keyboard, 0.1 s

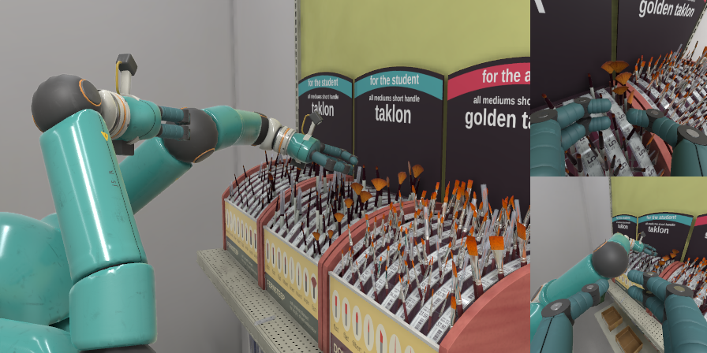R -148 56 860, 29 16 94, 96 -3 -29, 24, tips 0 -21 146, 12 20 146, -12 20 146. L 185 173 1210, 89 36 -28, -29 0 -96, 17, tips 0 17 129, 12 -16 131, -12 -16 131. Camera 520, 0 15 99, 100 2 0

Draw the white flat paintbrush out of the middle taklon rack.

L> d7 f2 s3
